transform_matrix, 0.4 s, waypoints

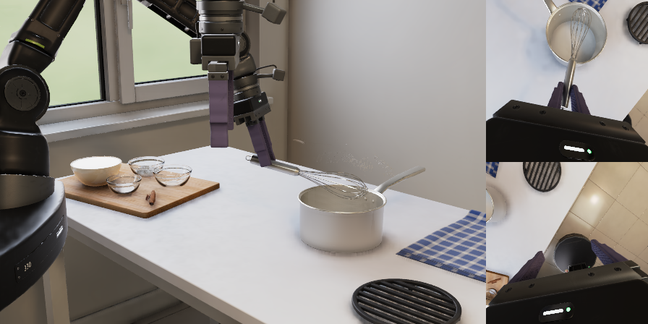R 462 8 324, 0 0 -100, 0 -100 0, 110. L 524 434 165, 30 -9 -95, -29 -96 0, 20. Camera 540 -910 525, -5 96 -26, 100 5 -1
right matrix: 1.000 0.001 -0.001 0.462 0.001 -1.000 -0.001 0.008 -0.001 0.001 -1.000 0.324; gripper: 0.110
left matrix: 0.910 -0.291 0.295 0.524 -0.277 -0.957 -0.088 0.434 0.308 -0.002 -0.951 0.165; gripper: 0.020

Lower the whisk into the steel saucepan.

right matrix: 1.000 0.001 -0.001 0.463 0.001 -1.000 0.000 0.008 -0.001 0.000 -1.000 0.324
left matrix: 0.946 -0.291 0.140 0.550 -0.288 -0.957 -0.043 0.426 0.147 0.000 -0.989 0.146; gripper: 0.000
